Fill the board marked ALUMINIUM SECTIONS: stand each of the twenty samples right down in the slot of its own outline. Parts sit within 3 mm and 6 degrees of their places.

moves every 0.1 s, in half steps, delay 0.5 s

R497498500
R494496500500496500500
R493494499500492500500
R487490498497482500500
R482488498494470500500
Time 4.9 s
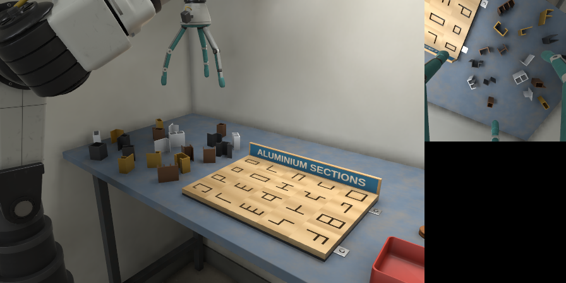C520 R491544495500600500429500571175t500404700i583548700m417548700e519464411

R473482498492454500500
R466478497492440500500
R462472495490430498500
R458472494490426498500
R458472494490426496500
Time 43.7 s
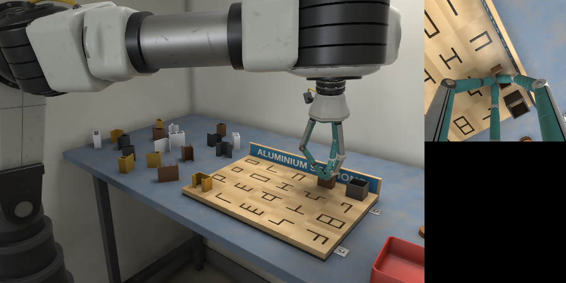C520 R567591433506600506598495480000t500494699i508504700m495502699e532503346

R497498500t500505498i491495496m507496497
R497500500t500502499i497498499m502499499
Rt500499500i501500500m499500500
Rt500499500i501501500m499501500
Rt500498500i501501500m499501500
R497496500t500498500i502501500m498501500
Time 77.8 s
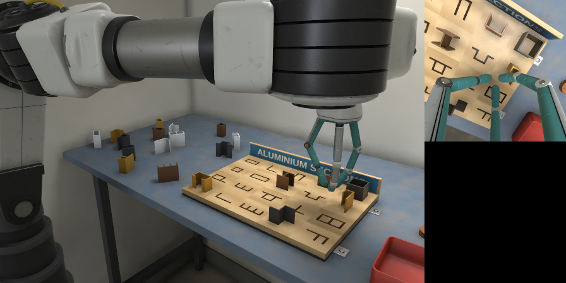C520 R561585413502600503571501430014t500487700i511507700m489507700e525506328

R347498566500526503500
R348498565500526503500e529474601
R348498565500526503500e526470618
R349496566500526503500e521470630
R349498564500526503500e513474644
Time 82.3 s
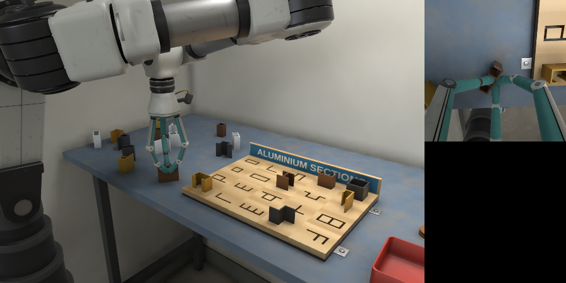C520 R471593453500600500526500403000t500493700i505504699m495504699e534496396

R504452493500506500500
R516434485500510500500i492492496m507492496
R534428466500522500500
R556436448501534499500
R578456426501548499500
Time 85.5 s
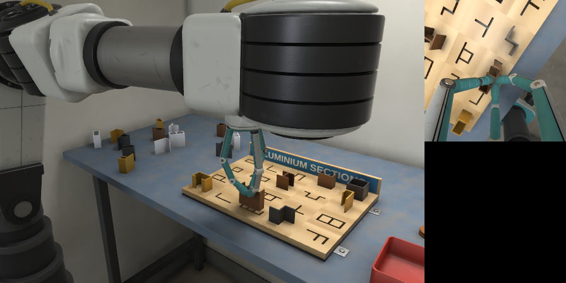C520 R520587409505600503433506426000t500492700i505503699m495503699e518509318

R497510500
R497510500
R497506500
R497504500
hold
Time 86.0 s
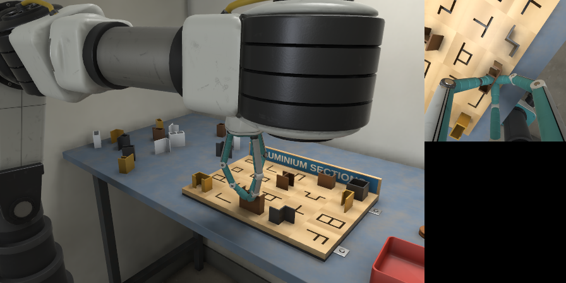C520 R520589408505600503433506426000t500492700i505503699m495503699e518509318

hold
hold
R496500501t500508497i496493497m504494497
Rt500503499i499498499m501498499
Rt500499500i501500500m499500500
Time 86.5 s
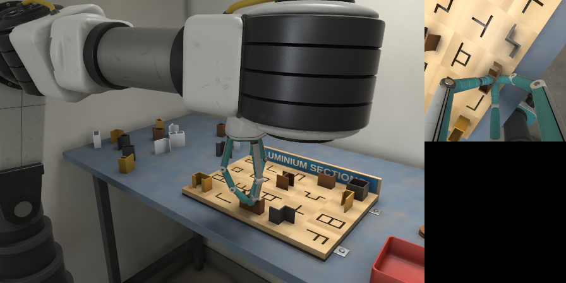C520 R520592408505600503433506426000t500492700i505503699m495503699e518509318

Rt500499500i501501500m499501500
Rt500499500i502501500m498501500
Rt500498500i502501500m498501500
R499488501t500496500i505502500m495502500
R496476504i504502500
R491462517500502500500t500499499
R483456534500504500500
R473464561500508500500t500501500
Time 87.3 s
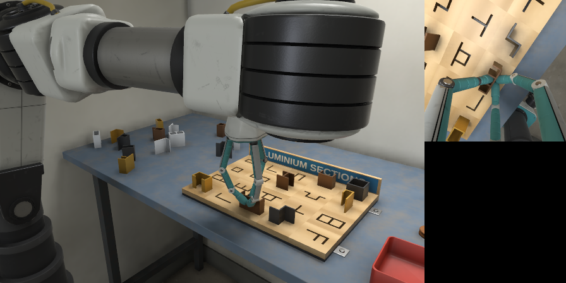C520 R519592409505600503433506426005t500489700i506504699m494504699e518509318

R462478584499512501500e554458595
R451490613499516501500e565448632
R442496630499520501500e562446660
R435498642499522501500e552456676
R434498646500522503500e536466680
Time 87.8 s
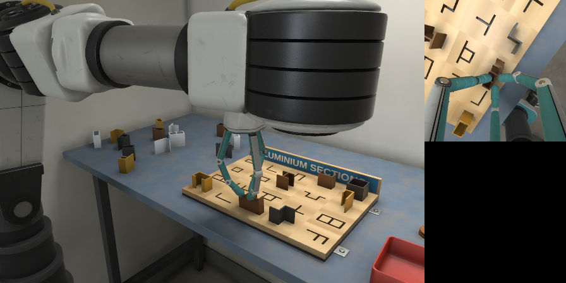C520 R519587411505600503433506426014t500486699i511506699m489506699e520508321

R434498646500520503500e521474676
R434498646501520501500e505480671
R434498646501522501500e493484664
R434496646501522501500e480490660
R434498646501522501500e470498652
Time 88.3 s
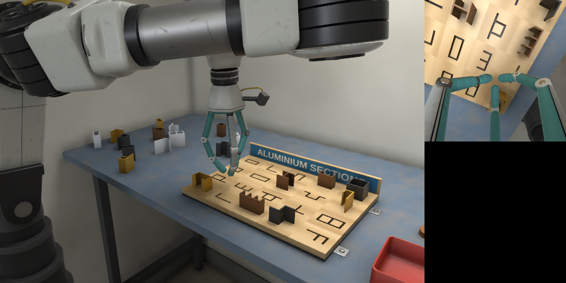C520 R509585434504600501424504435013t500487700i511507699m489506699e533497351

R434498646501522501500e462504644
R434498646503522503500e451508641
R435498645503522503500
R438498642501520501500
R439498635501520501500
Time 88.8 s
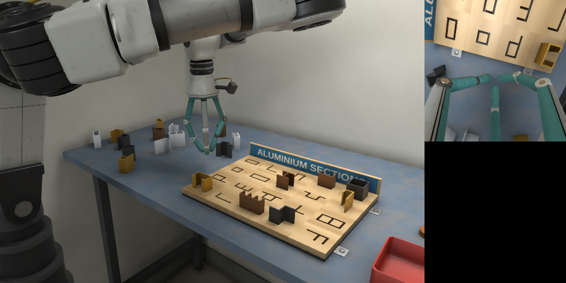C520 R495585467503600500414502448013t500487700i511507699m489506699e535492391

R445498618501518501500
R454496599503514500500
R467498569503510500500
R477498545503506500500
R488498523
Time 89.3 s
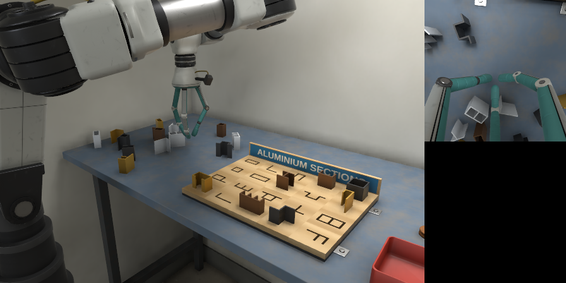C520 R482585499501600499407501463013t500487700i511506699m489506699e523493424

hold
hold
hold
R499502499t500497500i503501500m497502500
R499506499t500492500i507504500m493505500
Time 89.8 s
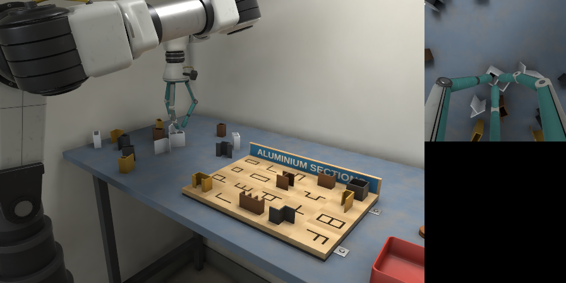C520 R473585519500600499404500473013t500487700i511506699m489506699e511496441

R499518499t500487500i512507500m488507500
R499526501500502500500
R499534501
R497534500
R497526500
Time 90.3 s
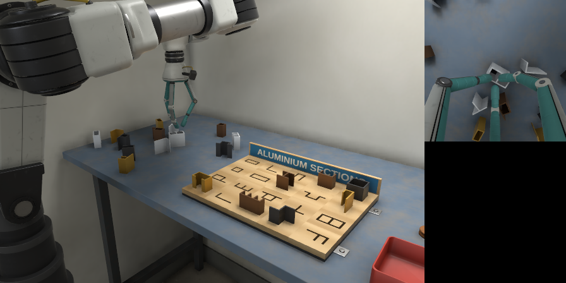C520 R473585521500600500404500473015t500486700i512507699m488507699e511496441

R497516500
R497508500
hold
hold
hold
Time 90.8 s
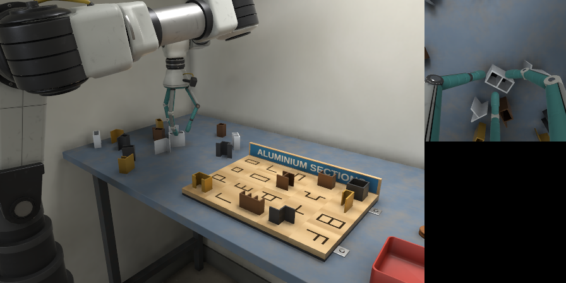C520 R473591521500600500403500474042t500473700i524514700m476514699e511499442

Rt500503500i497499500m502499500
Rt500505500i493496500m507496500
Rt500505500i496497500m509495500
Rt500505500i496497500m504498500
Rt500502499i497499499
Rt500505498i491496497m506497498
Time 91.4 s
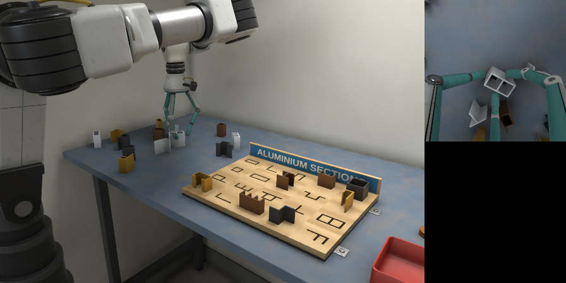C520 R473593521500600500403500474042t500473700i524514700m476514699e511501442

Rt500506498i489495497m510495497
Rt500505499i492496498m508496497
Rt500504499
hold
Ri492497498
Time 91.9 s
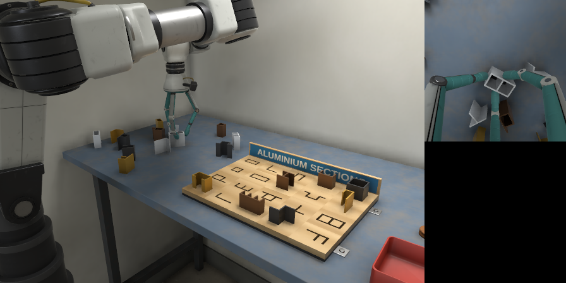C520 R473593521500600500403500474031t500479699i519511700m481511700e511501442

hold
R497496500
R497488500
R499476499
R503454492
R512436480500504500500
R527428459500510500500i491497497m508498498
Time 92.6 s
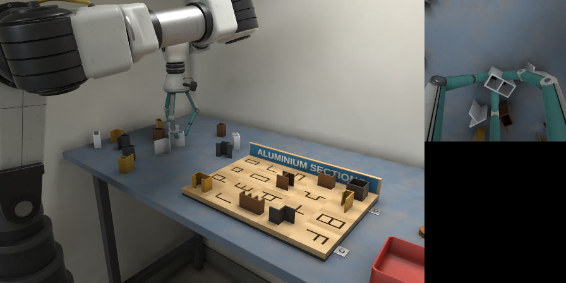C520 R473593521500600500403500474029t500480699i519510699m482510699e511501442

R540434438500514500500
R560454413499520501500t500504499i490497497m510497497e559466411
R576474392499526501500t500505499i489496497m511496497
R587488378499530501500t500506499i488496497m512496497
R592494371497530500500
